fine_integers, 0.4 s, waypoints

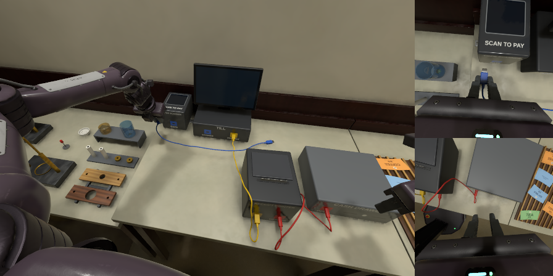R 455 -279 233, 17 0 -99, 56 -82 10, 25. L 604 468 113, 40 9 -91, 21 -98 0, 16. Base. Camera 129 33 650, 63 27 -73, 39 -92 0
45481,-27895,23342,29399,9231,2495,2547,60397,46810,11282,-30142,-3268,-6387,1574,0,0,0

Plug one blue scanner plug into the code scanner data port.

45473,-27925,23340,29417,9234,2480,2547,61239,47726,10120,-30088,-3469,-6416,6,2,1,2
